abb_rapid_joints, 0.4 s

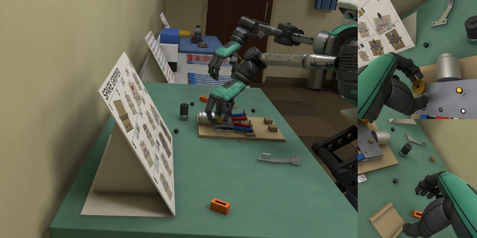R joints 106 57 -83 109 81 -66 23, 555 -151 128, 0 -1 -100, 86 51 -1, 67, tips 15 6 125, 21 88 126, 4 88 126, -12 88 122, -28 90 109. L joints 114 40 -106 101 61 -78 91, 599 148 54, 0 -1 -100, -91 -41 1, 33, tips 15 -23 124, 24 -71 126, 6 -70 125, -10 -40 66, -21 -39 60. Torso joints 181. Base. Camera 746 1239 446, -1 -94 -35, -100 -1 5
T_ROB_R: MoveAbsJ [106.0,57.2,-82.9,108.5,81.2,-65.7,23.3], vmax, fine, tool0;
T_ROB_R: g_MoveTo 66.7;
T_ROB_R: Set_thumb [15.2,5.9,124.5];
T_ROB_R: Set_index [20.8,87.6,125.5];
T_ROB_R: Set_middle [4.0,87.5,125.8];
T_ROB_R: Set_ring [-12.2,88.2,122.0];
T_ROB_R: Set_little [-27.5,90.2,108.7];
T_ROB_L: MoveAbsJ [114.4,39.7,-105.5,101.0,61.0,-78.4,90.8], vmax, fine, tool0;
T_ROB_L: g_MoveTo 32.6;
T_ROB_L: Set_thumb [15.0,-22.8,124.0];
T_ROB_L: Set_index [23.6,-70.5,125.5];
T_ROB_L: Set_middle [6.2,-70.4,125.1];
T_ROB_L: Set_ring [-10.0,-40.2,65.9];
T_ROB_L: Set_little [-21.5,-39.3,59.8];
Set_torso [180.6];
Set_base [0.0,0.0,0.0];

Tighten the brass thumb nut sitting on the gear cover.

T_ROB_R: MoveAbsJ [106.0,57.1,-83.0,108.6,81.1,-65.7,23.4], vmax, fine, tool0;
T_ROB_R: g_MoveTo 66.2;
T_ROB_R: Set_thumb [14.9,6.5,124.5];
T_ROB_R: Set_index [20.9,87.1,125.6];
T_ROB_R: Set_middle [4.0,87.4,125.8];
T_ROB_R: Set_ring [-12.2,88.1,122.0];
T_ROB_L: MoveAbsJ [112.3,28.7,-104.0,89.7,65.8,-96.9,114.8], vmax, fine, tool0;
T_ROB_L: g_MoveTo 32.3;
T_ROB_L: Set_thumb [14.3,-22.7,124.0];
T_ROB_L: Set_middle [6.1,-70.6,125.0];
T_ROB_L: Set_little [-21.1,-39.4,59.1];
Set_base [-0.2,-0.1,0.0];
